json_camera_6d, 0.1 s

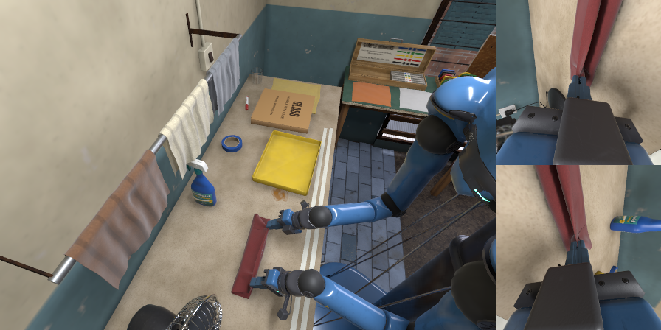R 92 240 1049, -71 28 65, -64 -64 -43, 2. L 25 406 902, -71 28 65, 64 63 43, 2. Base. Camera 1845, -1 -66 -75
{"right": {"position": [0.092, 0.240, 1.049], "rotation": [-0.293, 0.720, -0.629, -0.639, -0.637, -0.431], "gripper": 0.002}, "left": {"position": [0.025, 0.406, 0.902], "rotation": [0.288, -0.718, 0.633, 0.644, 0.635, 0.427], "gripper": 0.002}, "base": [0.000, 0.000, 0.000]}

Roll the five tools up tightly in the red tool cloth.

{"right": {"position": [0.096, 0.248, 1.056], "rotation": [-0.294, 0.720, -0.628, -0.627, -0.641, -0.442], "gripper": 0.005}, "left": {"position": [0.029, 0.414, 0.910], "rotation": [0.289, -0.719, 0.632, 0.631, 0.639, 0.439], "gripper": 0.004}, "base": [0.000, 0.000, 0.000]}
